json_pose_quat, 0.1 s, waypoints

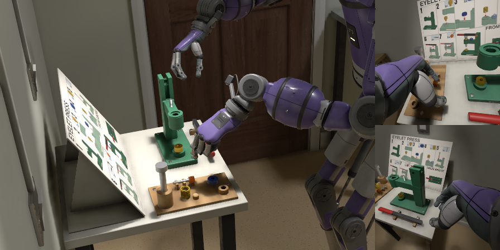R 472 -212 163, 0 47 -88, 100 0 0, 30, tips 15 25 125, 21 69 125, 4 70 125, -12 70 122. L 525 120 88, 17 -31 -94, -91 -41 -3, 28, tips 15 -17 124, 15 -76 125, 6 -43 74, -10 -40 66. Base. Camera 832 1398 904, -18 -86 -49, -97 24 -7
{"right": {"position": [0.472, -0.212, 0.163], "rotation": [0.171, -0.687, -0.685, -0.171], "gripper": 0.030, "thumb": [0.015, 0.025, 0.125], "index": [0.021, 0.069, 0.125], "middle": [0.004, 0.070, 0.125], "ring": [-0.012, 0.070, 0.122]}, "left": {"position": [0.525, 0.120, 0.088], "rotation": [0.083, 0.826, -0.535, 0.157], "gripper": 0.028, "thumb": [0.015, -0.017, 0.124], "index": [0.015, -0.076, 0.125], "middle": [0.006, -0.043, 0.074], "ring": [-0.010, -0.040, 0.066]}, "base": [0.000, 0.000, 0.000]}

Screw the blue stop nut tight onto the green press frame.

{"right": {"position": [0.471, -0.212, 0.164], "rotation": [0.168, -0.686, -0.686, -0.172], "thumb": [0.015, 0.024, 0.125], "index": [0.021, 0.070, 0.125], "middle": [0.004, 0.071, 0.125]}, "left": {"position": [0.517, 0.152, 0.096], "rotation": [0.013, 0.821, -0.570, 0.025], "middle": [0.006, -0.044, 0.074]}}
